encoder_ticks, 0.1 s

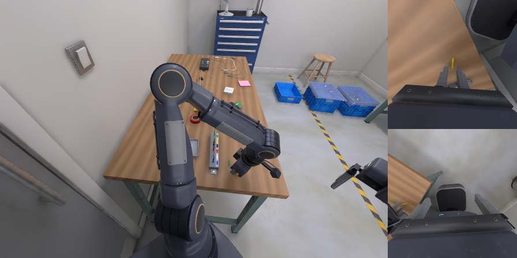R joints -34 27 -3 80 -16 85 35, 443 -49 991, 0 0 -100, 0 -100 0, 110. L joints 38 22 57 123 -53 73 150, 340 247 830, -5 26 -97, -98 -19 0, 20. Torso joints 381. Camera 17 68 1397, 39 58 -71, 83 -56 0
1660,2351,2016,2956,1868,3010,2441,110,2482,2297,2693,3445,1447,2883,3753,20,381

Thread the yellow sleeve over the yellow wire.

1660,2351,2016,2957,1868,3010,2441,110,2473,2314,2678,3451,1429,2873,3773,20,381
